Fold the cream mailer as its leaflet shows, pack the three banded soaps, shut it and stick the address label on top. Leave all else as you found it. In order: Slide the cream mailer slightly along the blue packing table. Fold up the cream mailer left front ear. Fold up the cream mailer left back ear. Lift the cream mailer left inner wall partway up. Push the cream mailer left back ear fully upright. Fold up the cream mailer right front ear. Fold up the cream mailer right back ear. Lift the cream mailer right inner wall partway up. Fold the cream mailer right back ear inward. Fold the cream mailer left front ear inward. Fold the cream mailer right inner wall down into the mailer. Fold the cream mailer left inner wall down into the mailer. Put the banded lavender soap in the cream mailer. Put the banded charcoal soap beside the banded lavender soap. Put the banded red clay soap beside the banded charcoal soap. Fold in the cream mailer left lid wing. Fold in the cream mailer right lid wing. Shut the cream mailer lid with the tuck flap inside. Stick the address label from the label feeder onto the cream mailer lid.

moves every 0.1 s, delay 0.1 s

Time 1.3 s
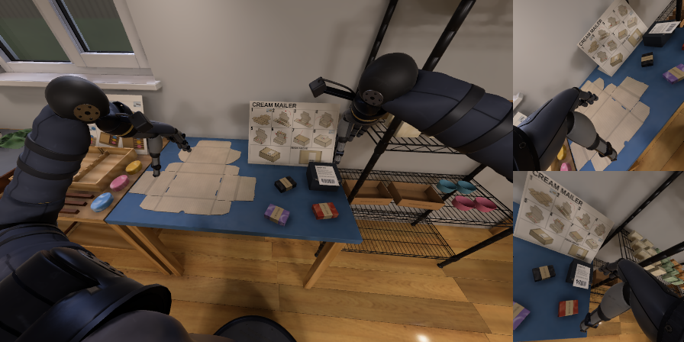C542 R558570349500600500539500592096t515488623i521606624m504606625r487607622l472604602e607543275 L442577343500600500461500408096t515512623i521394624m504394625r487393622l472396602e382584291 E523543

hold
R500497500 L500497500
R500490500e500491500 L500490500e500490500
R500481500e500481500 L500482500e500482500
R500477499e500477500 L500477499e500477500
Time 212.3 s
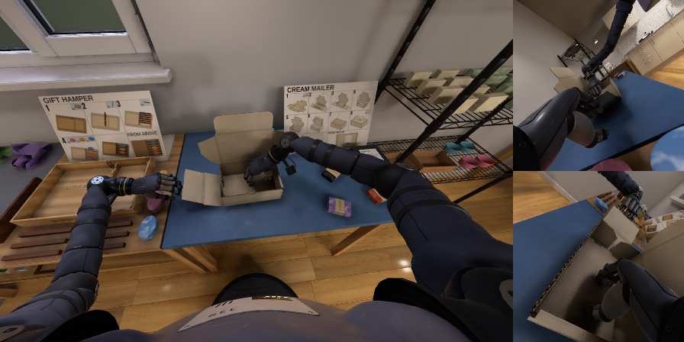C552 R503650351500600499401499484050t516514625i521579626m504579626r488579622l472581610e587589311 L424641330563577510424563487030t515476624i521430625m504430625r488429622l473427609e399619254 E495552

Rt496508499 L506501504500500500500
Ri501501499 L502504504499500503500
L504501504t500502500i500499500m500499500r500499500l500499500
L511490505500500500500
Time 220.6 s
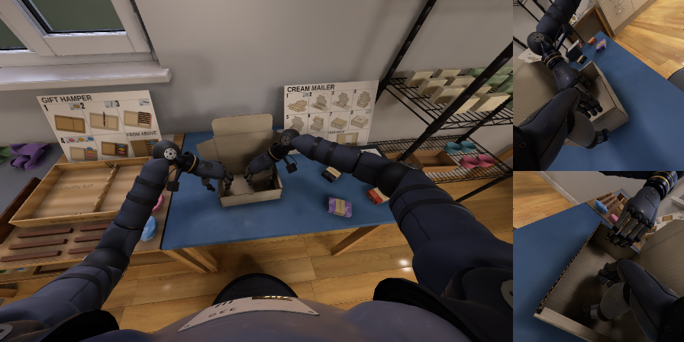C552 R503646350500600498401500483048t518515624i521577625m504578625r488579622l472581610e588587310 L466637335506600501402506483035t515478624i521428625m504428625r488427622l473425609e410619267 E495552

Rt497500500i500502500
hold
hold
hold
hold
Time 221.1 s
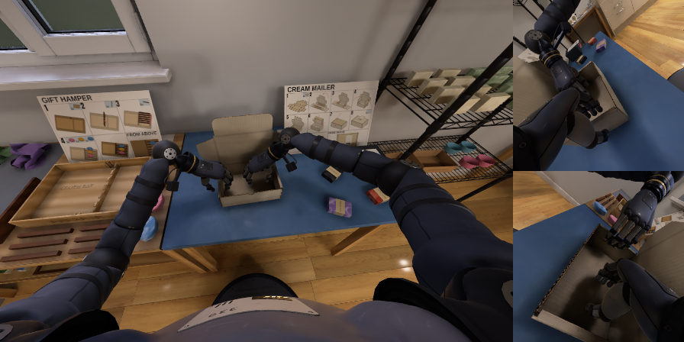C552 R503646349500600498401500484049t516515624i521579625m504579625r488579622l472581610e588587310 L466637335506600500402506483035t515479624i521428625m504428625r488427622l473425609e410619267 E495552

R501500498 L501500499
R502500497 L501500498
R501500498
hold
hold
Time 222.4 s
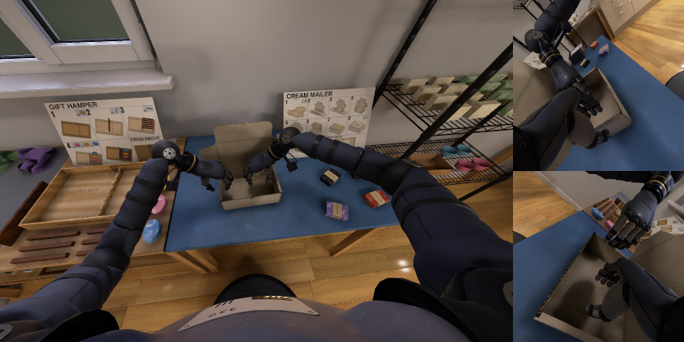C552 R503644349500600498401500483049t516515624i521579625m504579625r488579622l472581610e589586310 L466635334506600500402506483035t515479624i521428625m504428625r488427622l473425609e410619267 E495552

R501480500e500480500 L500480500e500480499
R500480500e500480500 L500480500e500480499
R500480500e500480500 L500479500e500480499
R500480500e500479500 L500479500e500480499
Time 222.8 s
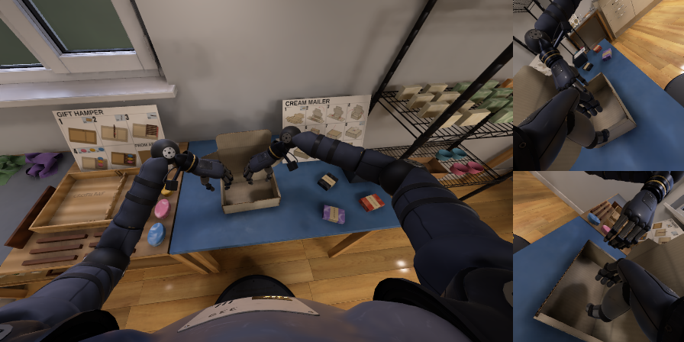C552 R503644349500600498401500484049t516515624i521579625m504579625r488579622l472581610e589586310 L466635334506600500402506483035t515479624i521428625m504428625r488427622l473425609e410619267 E495552

R500480500e500479500 L500480500e500479499
R500479500e500479500 L500480499e499479499
R500480500e500480500 L500480499e499480499
R500480500e500480500 L500480500e500480499
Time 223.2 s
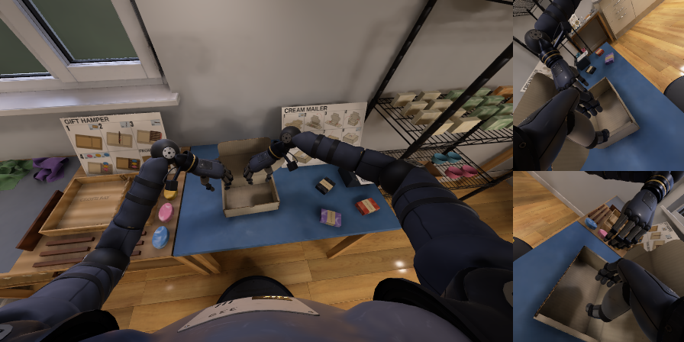C552 R503644349500600498401500484049t516515624i521579625m504579625r488579622l472581610e589586310 L466635334506600500402506483035t515479624i521428625m504428625r488427622l473425609e410619267 E495552

R500480500e500480500 L500480500e500480499
R500483500e499481499 L500483500e500480498
R500489499e499485499 L500489500e500484497
hold
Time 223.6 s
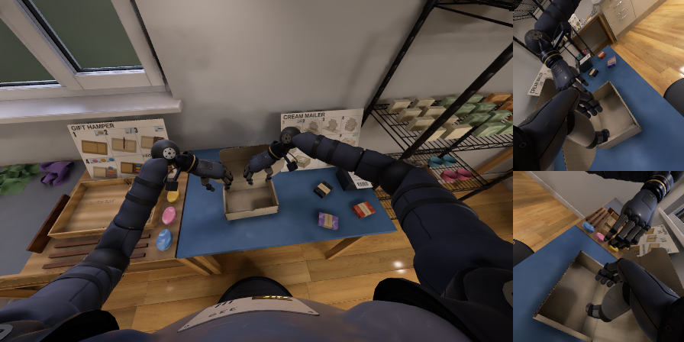C552 R503646349500600498401500484049t516515624i521579625m504579625r488579622l472581610e589587310 L466637334506600500402506483035t515479624i521428625m504428625r488427622l473425609e410619267 E495552

hold
hold
hold
hold
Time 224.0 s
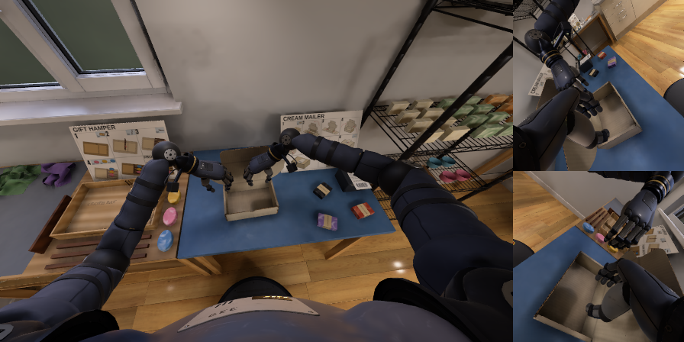C552 R503646349500600498401500484049t516515624i521579625m504579625r488579622l472581610e589587310 L466637334506600500402506483035t515479624i521428625m504428625r488427622l473425609e410619266 E495552

hold
Rt499496500i500505501m500502500r500498500
Rt499488501i501513501m500510501r500484493l501493499
Rt499479500i502522500m501519501r501469477l504471490
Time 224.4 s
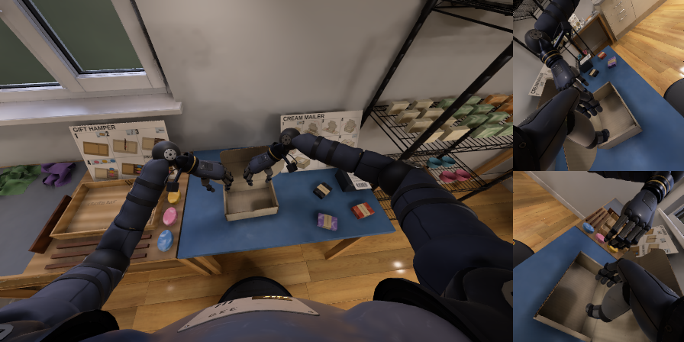C552 R503646349500600498401500484057t515511625i521585626m504582625r488575620l473580610e589587310 L466637334506600500402506483035t515479624i521428625m504428625r488427622l473425609e410619267 E495552

Rt500479499i502521498m502523500r502464454l507458469
Rt501484498i502513498m502518499r502478454l505468455
Rl502487462
Rt500497499l500499482
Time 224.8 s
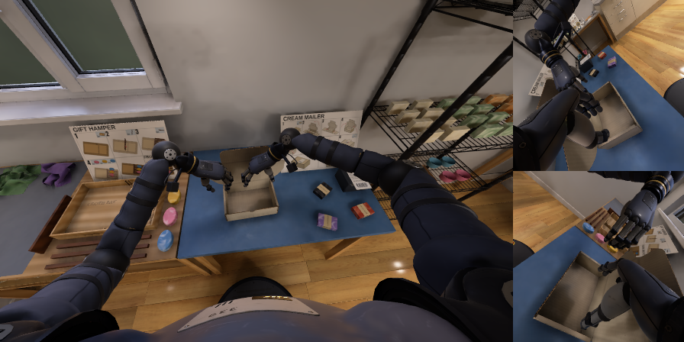C552 R503646349500600498401500484096t515489623i524606624m506605625r490540570l479538566e589587310 L466637334506600500402506483035t515479624i521428625m504428625r488427622l473425609e410619267 E495552

Rr500501497l501500497
Rr500500498l501500498 Li500499501
Rl500501497 Lt500505501i501494502m500497501r500501499
Lt500515502i501483503m500488502r501515492l501508499
Lt500525500i502477500m501477501r502530474l504525489
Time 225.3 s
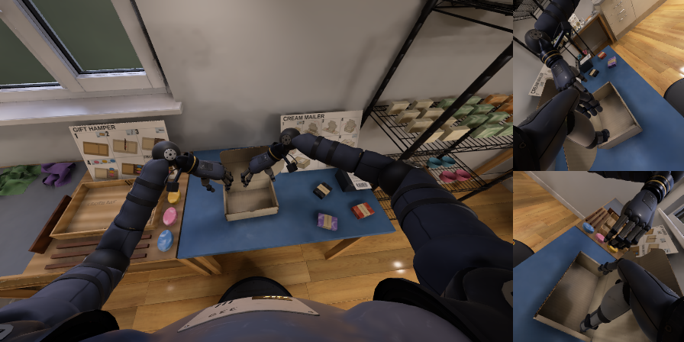C552 R503646349500600498401500484096t515488623i524605624m506606625r490540566l479539560e589587310 L466637334506600500402506483041t515481625i521424627m504426626r488428621l473425609e410619267 E495552

Lt501526498i502477498m502472499r502530455l506534470
Lt500520497i502483497m502478498r502517458l505526456
Li501490498r501504472l502511463
Li500496499
